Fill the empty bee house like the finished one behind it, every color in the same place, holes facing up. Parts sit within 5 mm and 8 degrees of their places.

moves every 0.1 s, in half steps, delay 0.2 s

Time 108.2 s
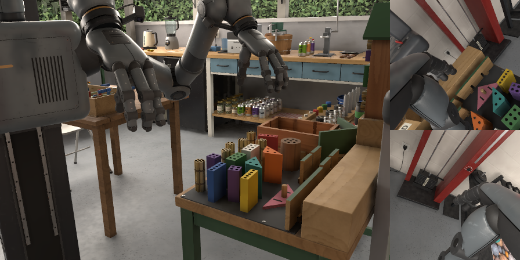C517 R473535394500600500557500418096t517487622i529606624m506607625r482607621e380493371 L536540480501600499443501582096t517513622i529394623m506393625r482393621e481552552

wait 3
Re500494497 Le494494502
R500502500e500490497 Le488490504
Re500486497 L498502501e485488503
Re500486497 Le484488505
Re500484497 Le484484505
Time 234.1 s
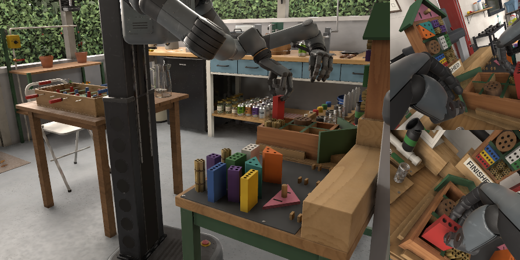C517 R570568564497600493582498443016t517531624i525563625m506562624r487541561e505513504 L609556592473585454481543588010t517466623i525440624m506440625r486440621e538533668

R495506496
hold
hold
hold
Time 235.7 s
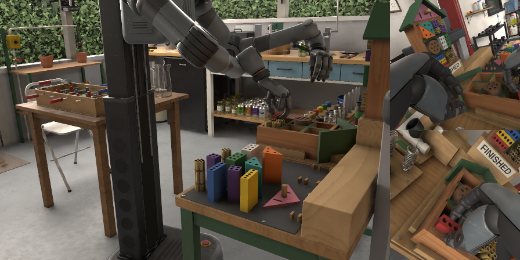C517 R569585564499600500582501443016t517531624i525563625m506562624r487541561e500519503 L609556592473585454481543588010t517466623i525440624m506440625r486440621e538533668

Rt500499500i500501500m500501500
Rt500499500i500501500
Rt500498500i500502500m500502500
Rt500497500i500503500m500502500
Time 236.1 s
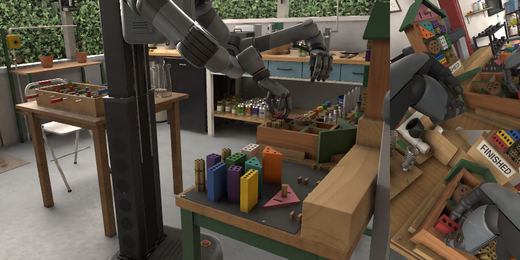C517 R569585564499600500582501442018t517530624i525564625m506564625r487541561e500519503 L609556592473585454481543588010t517466623i525440624m506440625r486440621e538533668

Rt500495500i500504500m500503500
Ri500502500
Rr500500501
Rm500501500r500499503
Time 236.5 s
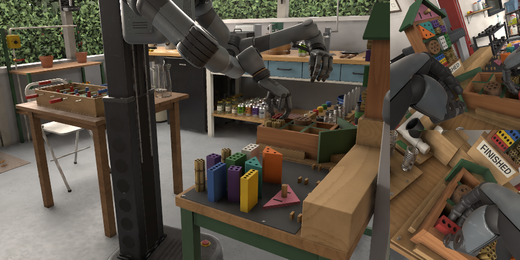C517 R569585564499600500582501443025t517526624i525568625m506566625r487541561e500519503 L609556592473585454481543588010t517466623i525440624m506440625r486440621e538533668

Rt500501500r500499504
R500498500r500499504
R500492500
R499470496
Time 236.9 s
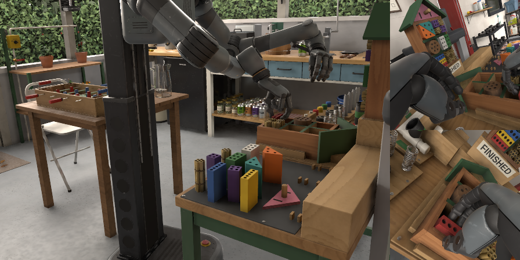C517 R569585564499600500582501443026t517525624i525568625m506568625r487540564e500519503 L609556592473585454481543588010t517466623i525440624m506440625r486440621e538533668

R495450486
R482456456e480474455
R470476422r500500501e457470435
R465492404e441470429
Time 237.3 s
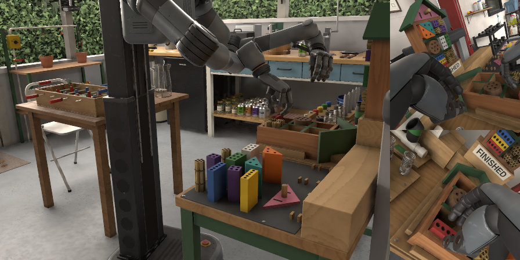C517 R568577562499600501582501443026t517526624i525568625m506568625r487540566e498516498 L609556592473584454481543588010t517466623i525440624m506440625r486440621e538533668

R463498403500498500500e432470434
R462500404e429464440
R463500406e428460446
R466502406e428458453
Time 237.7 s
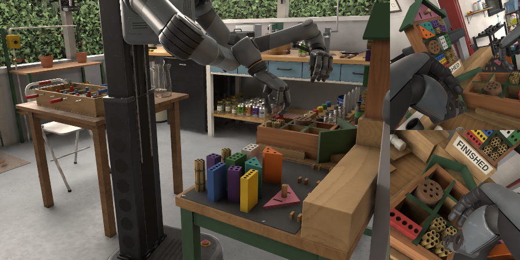C517 R560575538499600500582501443026t517526624i525568625m506568625r487540567e483508483 L609556592473585454481543588010t517466623i525440624m506440625r486440621e538533668

R466500406500498500500e429456460
R465500404e428452466
R465500404499500498500e428452473
R465500404499500498500e433448480
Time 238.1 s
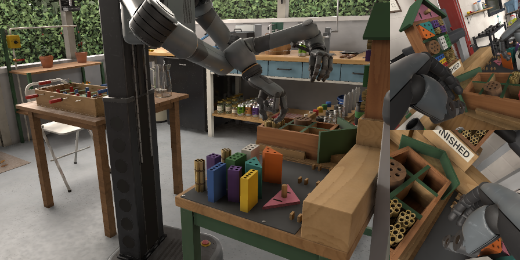C517 R552576518499600500583501444026t517526624i525568625m506568625r487540567e467498474 L609556592473584454481543588010t517466623i525440624m506440625r486440621e538534668

R463500406
R465500404
R465500404500498500500
R463502403
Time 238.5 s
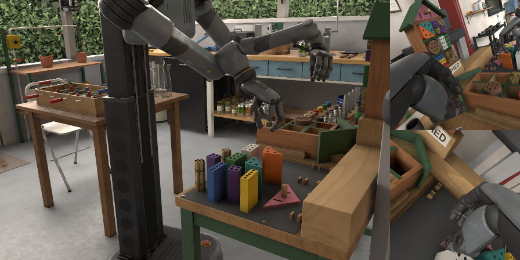C517 R546575499500600500583500444026t517526624i525568625m506568625r487540567e453487470 L609556592473584454481543588010t517466623i525440624m506440625r486440621e538533668

R465500404499500498500
R465500404
R465500404
R465500404
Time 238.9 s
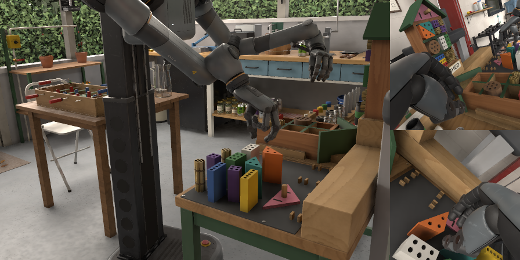C517 R538575478501600500584499445026t517526624i525568625m506568625r487540567e443478470 L609556592473584454481543588010t517466623i525440624m506440625r486440621e538533668

R465500404500498500500
R465504404e488476504
R468510412499500498500
R477526438
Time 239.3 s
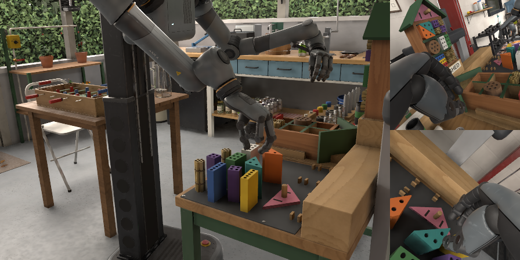C517 R530576457500600500584499446026t517526624i525568625m506568625r487540567e438473471 L609556592473584454481543588010t517466623i525440624m506440625r486440621e538533668

R486540468
R496526488
R499508498
hold
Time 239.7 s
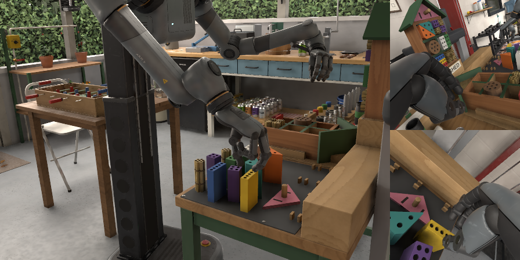C517 R526582445501600500584499446026t517526624i525568625m506568625r487540567e438476471 L609556592473585454481543588010t517466623i525440624m506440625r486440621e538533668

R500500503
R500502500
R500516500
R501528502500502500500
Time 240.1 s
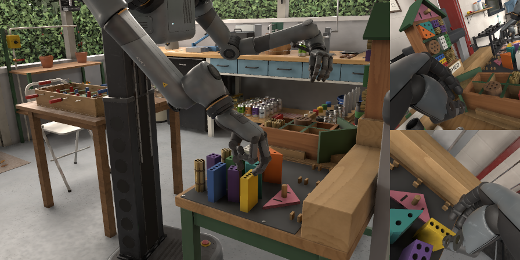C517 R526582445501600499584499446026t517526624i525568625m506568625r487540567e438476471 L609556592473585454481543588010t517466623i525440624m506440625r486440621e538533668

R501530502
R501524502
R498514501
hold
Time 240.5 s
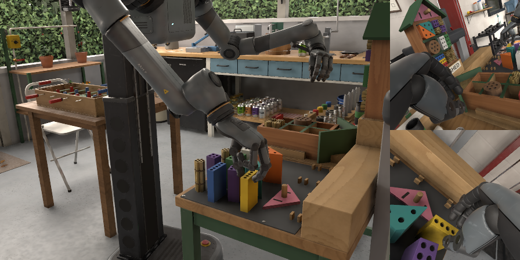C517 R526588445501600499584499445026t517526624i525568625m506568625r487540567e439481471 L609556592473585454481543588010t517466623i525440624m506440625r486440621e538533668

hold
R500500500
Rt500504500i500496500m500497500
Rt500506500i499494500m500495500
Ri499494500m500495500
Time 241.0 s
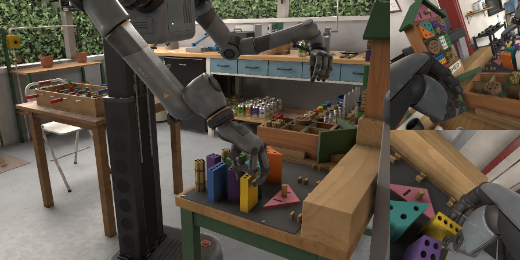C517 R526589446501600499584499445024t517527624i525567625m506567625r487540567e439482471 L609556592473585454481543588010t517466623i525440624m506440625r486440621e538533668

Rt500505500i499493500m500494500
Rt500502499i500498499m500499499
Rt501506498i500497499m500499499r500501498
Ri500498499r500500497
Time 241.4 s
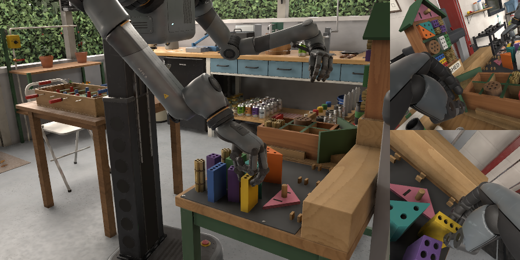C517 R526588446501600499584499445016t517529624i525562626m506562625r487540567e439482471 L609556592473585454481543588010t517466623i525440624m506440625r486440621e538533668

Rr500500497
R500496500t500504499m500498499r500500497
R500480500
R500460500
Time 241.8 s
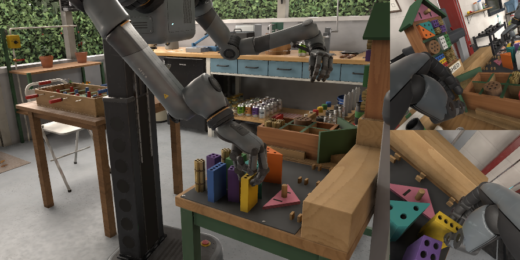C517 R526588446501600499584499445016t517530624i525562625m506563625r487540563e439482471 L609556592473585454481543588010t517466623i525440624m506440625r486440621e538533668

R501432502
R501408502
R504400512
R510410527
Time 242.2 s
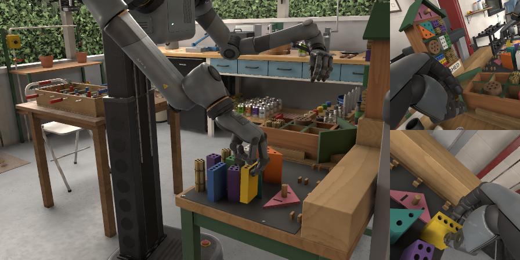C517 R526577445501600499584498445016t517530624i525562625m506563624r487540562e436471472 L609556592473585454481543588010t517466623i525440624m506440625r486440621e538533668

R523438555
R533470582
R540490595500500503500
R542496598500502503500
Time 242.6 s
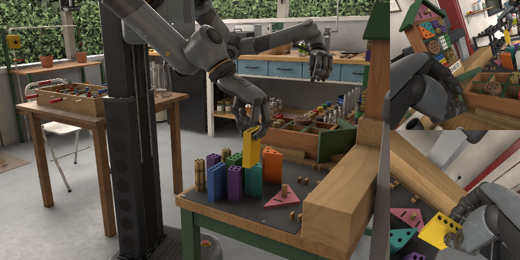C517 R531561457501600499583498445016t516530624i525562625m506563624r487540562e434464474 L609556592473585454481543588010t517466623i525440624m506440625r486440621e538533668

R542496598498502501500e535528487
R539496598e542530486
R539496598e549540489
R539498598498502501500e558542487
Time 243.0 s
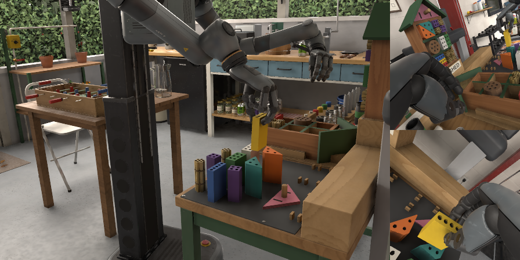C517 R539560478500600498583499444016t516530624i525562625m506563624r487540562e442470471 L609556592473585454481543588010t517466623i525440624m506440625r486440621e538533668

R541498596
R542496598498502501500
R541498599498502501500
R541498599498502501500
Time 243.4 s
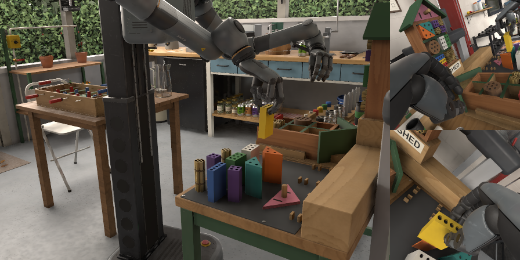C517 R547559497499600497582499443016t516530624i525562625m506563624r487540562e456480470 L609556592474585454481543588010t517466623i525440624m506440625r486440621e538533668

R539498598498502501500e590548518
R541496596498502501500e598542529
R541496596e593540536
R539498598498500501500e593538546
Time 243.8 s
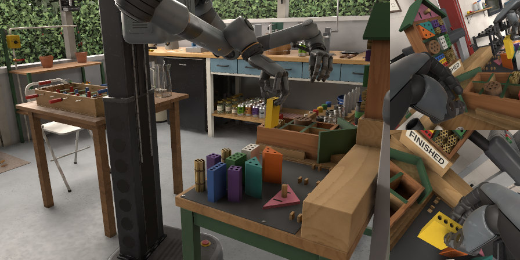C517 R557559521498600496581499441016t516530624i525562625m506563624r487540562e475491474 L609556592473585454481543588010t517466623i525440624m506440625r486440621e538533668

R538498596498502501500e592532554
R539496598
R541496596
R539500593500500500500
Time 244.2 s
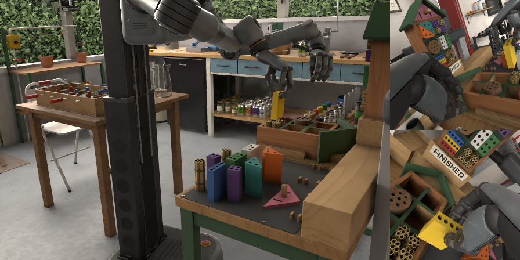C517 R566558543497600495580499440016t516530624i525562625m506563624r487540562e495499485 L609556592474585454481543588010t517466623i525440624m506440625r486440621e538533668

R530508575e557514560
R519518550
R509514523
hold
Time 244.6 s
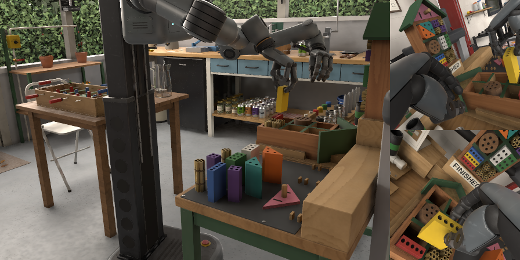C517 R572560558497600494580499440016t516530624i525562625m506563624r487540562e507503498 L609556593473585454481543588010t517466623i525440624m506440625r486440621e538533668

hold
R497500500500500500500
hold
hold
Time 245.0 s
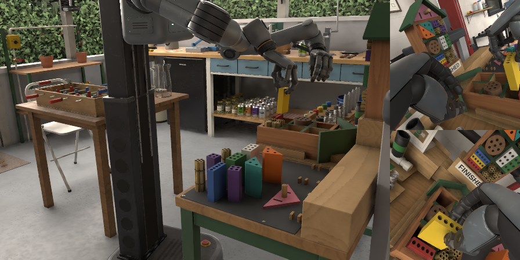C517 R572561560497600495580499440016t516530624i525562625m506563624r487540562e507503499 L609556592474585454481543588010t517466623i525440624m506440625r486440621e538533668

R502508499502502496500
R500516497502504493500
R500518497501502494500
R500516500
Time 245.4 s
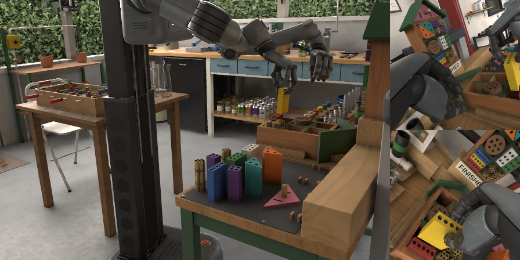C517 R573562560499600495579498439016t516530624i525562625m506563624r487540562e507505499 L609556592473584454481543588010t517466623i525440624m506440625r486440621e538533668

R500516500
R501516502
R501514502t502505499i500496499m500499500r500501499
R500512500
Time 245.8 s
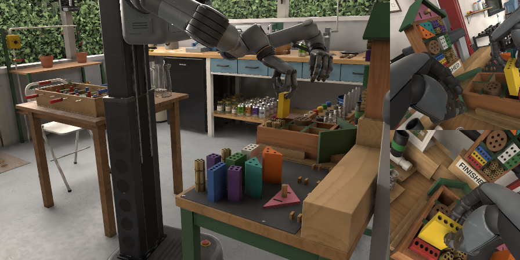C517 R573566560501600495579497439016t516530624i525562625m506563624r487540562e506506500 L609556592473585454481543588010t517466623i525440624m506440625r486440621e538533668

R500508500
R501504502502502499500
R499506498503502498500
R495510496506500495500
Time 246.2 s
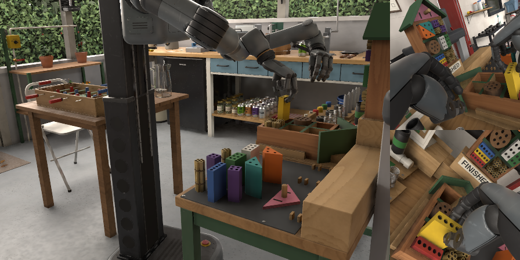C517 R573568560501600496579497439016t517530624i525562625m506563625r487541561e506507500 L609556592473585454481543588010t517466623i525440624m506440625r486440621e538533668

hold
hold
Rt500504499
hold
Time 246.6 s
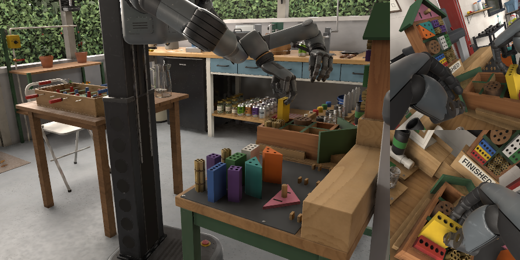C517 R572570559503600499579497439016t517530624i525562625m506563625r487541561e504508499 L609556592473585454481543588010t517466623i525440624m506440625r486440621e538533668

R500502500
R498514497502498496500
R492530496504496495500
R495540496e490508497
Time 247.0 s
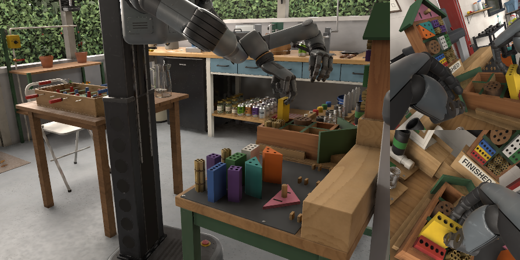C517 R573570560503600499579497439016t517530624i525562625m506563625r487541561e504509498 L609556592473584454481543588010t517466623i525440624m506440625r486440621e538533668

R497542500e498508504
R500532500
R498522501
R500510500
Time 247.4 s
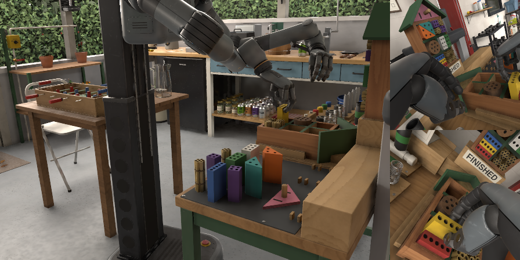C517 R572579559505600500580496440016t517530624i525562625m506563625r487541561e502511499 L609556592473585454481543588010t517466623i525440624m506440625r486440621e538533668

hold
hold
hold
Rt500503499i500498499
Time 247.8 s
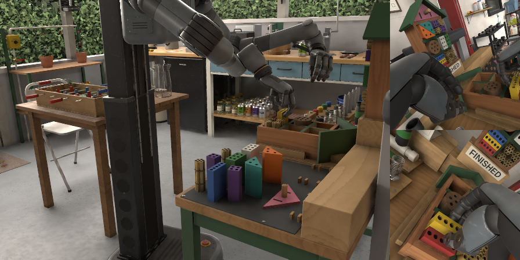C517 R572581559505600500580496440016t517530624i525562625m506563625r487541561e502512499 L609556592473585454481543588010t517466623i525440624m506440625r486440621e538533668

Rt500501500i500499500m500499500
Rt500499500i500501500m500501500
Rt500499500i500501500m500502500
Rt500498500i500502500m500502500
Rt500497500i500503500m500503500
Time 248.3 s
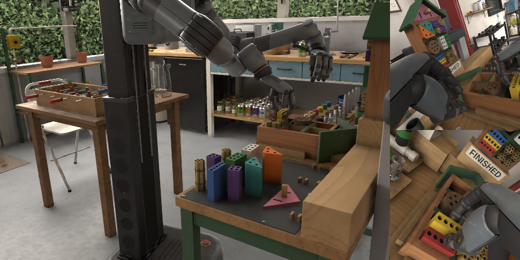C517 R572581559505600500580496440018t517529624i525563625m506564625r487541561e502512499 L609556592473585454481543588010t517466623i525440624m506440625r486440621e538533668

Rt500493500i501507500m500505500r500500501
Rt500489500i501509500m500507500r500499503
Rt500490500r500499504
Rt500492500
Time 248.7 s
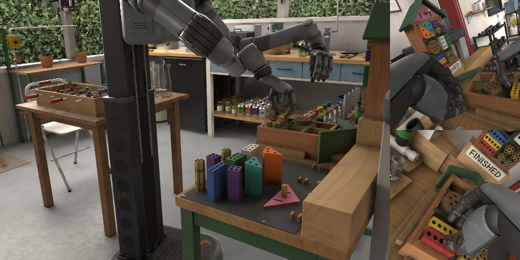C517 R572581559505600500580496440031t517523623i526570625m506570625r487541563e502511499 L609556592473585454481543588010t517466623i525440624m506440625r486440621e538533668

Rt500496500r500500502
Rt500502500i500500499
Rt500504500r500500501
R500498500t500504500
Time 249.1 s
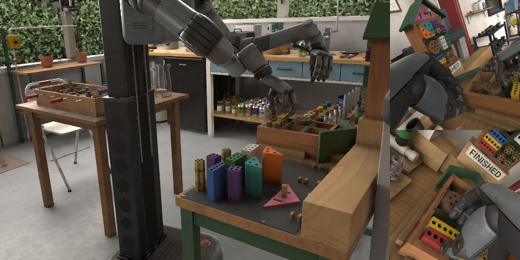C517 R572581559505600500580496440041t517516623i526573625m506572625r487540566e502512499 L609556592473585454481543588010t517466623i525440624m506440625r486440621e538533668

R499492498
R492476486
R485464469t500501500
R470472442500508500500
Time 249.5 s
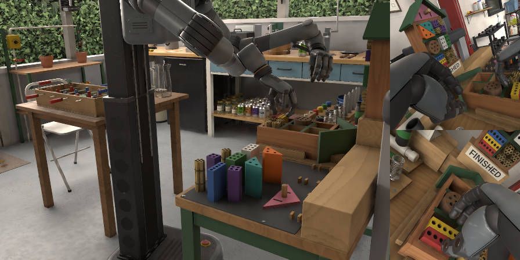C517 R571578558505600500580496440036t517520623i526573624m506572625r487540566e501511498 L609556592473584454481543588010t517466623i525440624m506440625r486440621e538533668

R456490420501518502500e449482448
R451500409501526502500e443484450
R454500410500530500500e444486457 L499500498
R456500413500532500500e446488463
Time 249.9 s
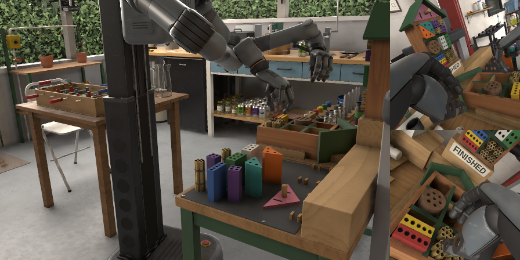C517 R563575542505600500572497431036t517521624i526573624m506572625r487540566e492507487 L609556592473584454481543588010t517466623i525440624m506440625r486440621e538533668

R458502419501534502500e450490469
R459502424500534503500e455490476 L500500503
R461500427500534503500e457490479
R462502428501536502500e460490482
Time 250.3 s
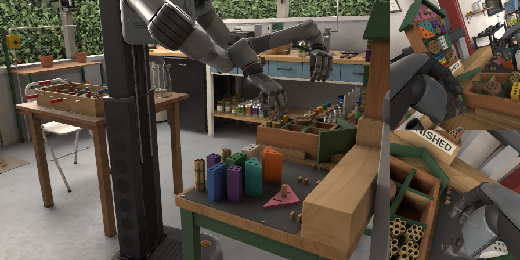C517 R555575526505600500556497417036t517521624i526573624m506572625r487540566e480504480 L609556592473584454481543588010t517466623i525440624m506440625r486440621e538533668

R464502430500536500500e463488483
R464500430498534501500 L500498497
R464500430500534503500
R464500430500534503500 L500500500
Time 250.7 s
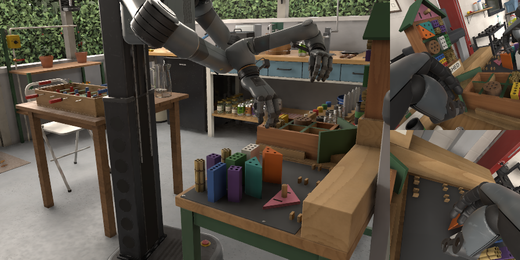C517 R547575510504600499532498405036t517521624i526573624m506572625r487540566e471502476 L609556592473584454481543588010t517466623i525440624m506440625r486440621e538534668

R464502430500536503500
R464500430500536503500e469478488
R464500427498534501500e469474488
R462500424498534501500e468476491
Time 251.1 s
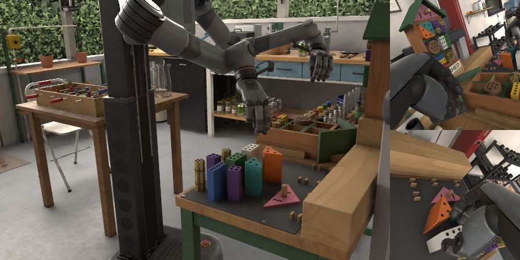C517 R539575495502600499506499400036t517521624i526573624m506572625r487540566e464498473 L609556592473585454481543588010t517466623i525440624m506440625r486440621e538533668

R459502421501534502500e467476492
R456502416501532502500e465476493
R453500413500532503500e465474493
R455504412500528503500e469474495
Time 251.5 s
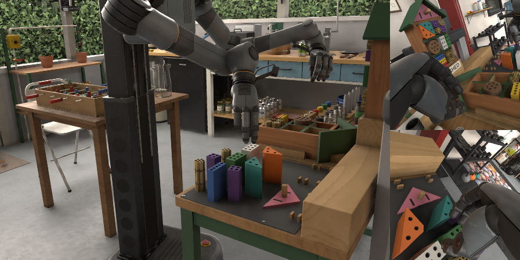C517 R529575475501600499477499403036t517521624i526573624m506572625r487540566e456493471 L609556592473584454481543588010t517466623i525440624m506440625r486440621e538533668

R457510418498524501500e473478497
R469526441500514500500
R485538469500504500500
R493528490
